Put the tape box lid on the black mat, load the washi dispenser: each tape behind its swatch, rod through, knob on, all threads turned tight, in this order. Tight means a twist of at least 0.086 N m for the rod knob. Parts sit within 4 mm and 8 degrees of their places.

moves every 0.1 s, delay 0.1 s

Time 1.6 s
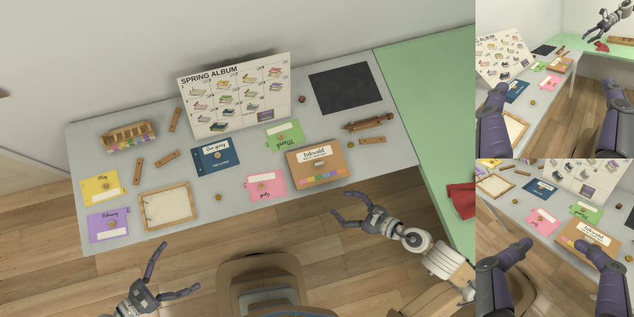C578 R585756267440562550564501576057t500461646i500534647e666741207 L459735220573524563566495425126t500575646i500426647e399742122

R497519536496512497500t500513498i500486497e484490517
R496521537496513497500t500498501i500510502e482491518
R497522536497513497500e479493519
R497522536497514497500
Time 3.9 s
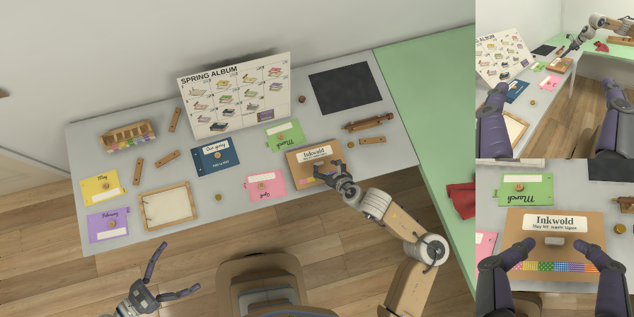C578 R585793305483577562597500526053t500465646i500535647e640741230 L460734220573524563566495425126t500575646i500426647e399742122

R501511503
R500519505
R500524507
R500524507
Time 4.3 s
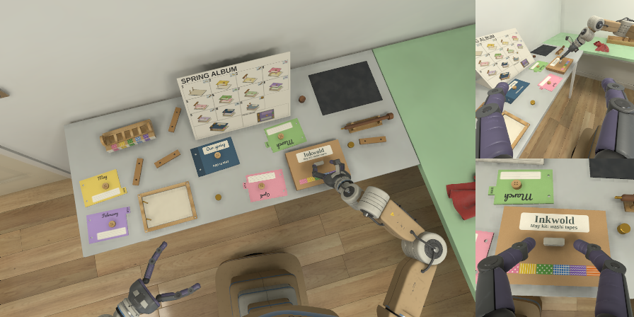C578 R585798306483577562597500526053t500465646i500535647e640744231 L460734220573524563566495425126t500575646i500426647e399742122

R499520506t500505500i500495500
R500513503
R500507501t500505500i500495500
Rt500505500i500495500
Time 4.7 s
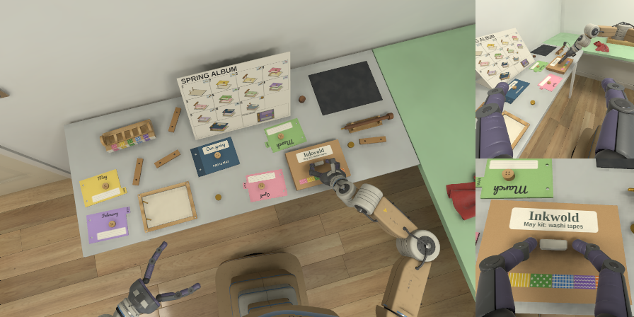C578 R585807309483577562597500526047t500468646i500532647e639749232 L460734220573524563566495425126t500575646i500426647e399742122

Rt500505500i500495500
Rt500505500i500495500
Rt500502500i500495500
Rt500504499i500494499
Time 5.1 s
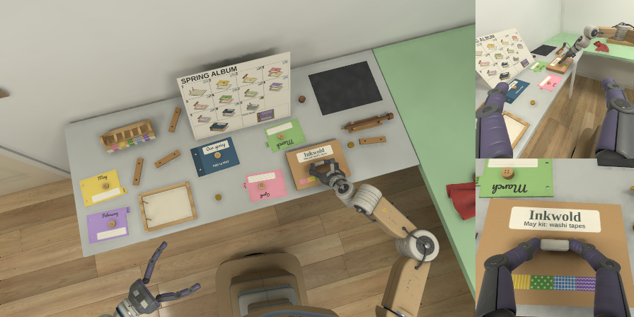C578 R585808310483577562597500526037t500473646i500527647e638749232 L460734220573524563566495425126t500575646i500426647e399742122

R501498499t500510497i500485496
R501493499t500516494i500477491
R502486499t500517494i500476491
R505475500t500518494i500475491
R510467501
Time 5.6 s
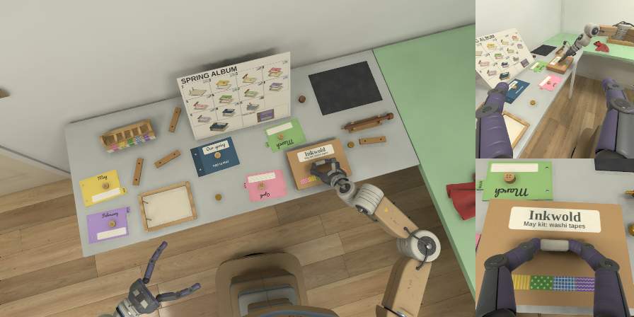C578 R585804310483577562596500526034t500474646i500525646e639748232 L460734220573524563566495425126t500575646i500426647e399742122

R519461504
R526460506
R524468505
R518477503
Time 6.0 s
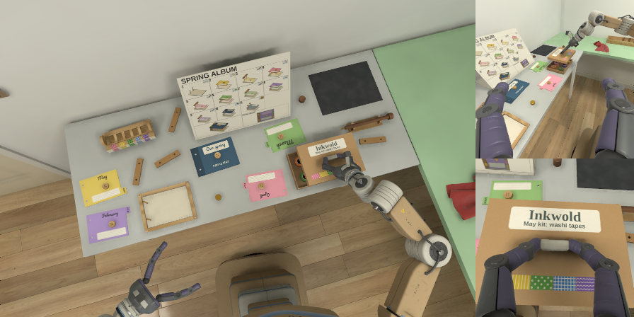C578 R594788312483576562596500526034t500474646i500525646e641740230 L460734220573524563566495425126t500575646i500426647e399742122

R510488501
hold
hold
hold
B502499500
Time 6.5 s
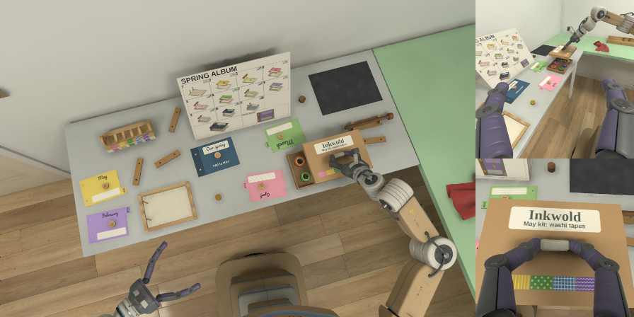C578 R597784312483577562597500526034t500474646i500525646e643737228 L460734220573524563566495425126t500575646i500426647e399742122

B506496501
B512492503
B519488505
B526484506
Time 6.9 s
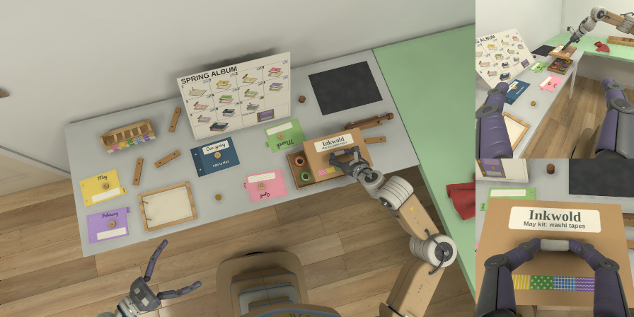C578 R598784315483577562596500527034t500474646i500525646e643737232 L460734222573524564566495425126t500575646i500426647e400742124

B532480507
B537477509
B541474510
B543472510
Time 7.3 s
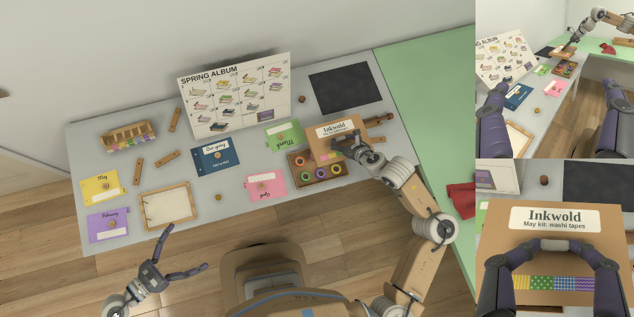C578 R600784331482577562596500529034t500474646i500525646e648738249 L465734235572524565568495427126t500575646i500426647e407742136

B546470510
B548470511
B548471511
B547471511
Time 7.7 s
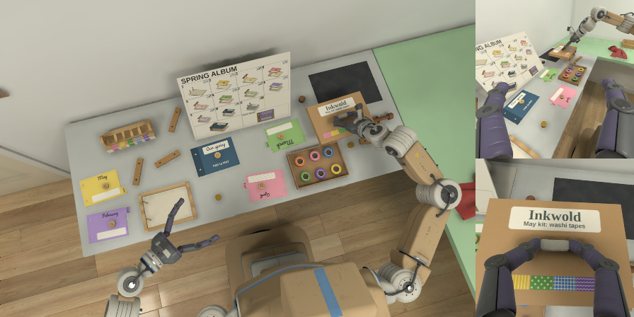C578 R604784355480577561595500532034t500474646i500525646e654737273 L472734254570524568570495429126t500575646i500426647e417742153

B544472510
L501498497 B542473510
B539475509
B534478508
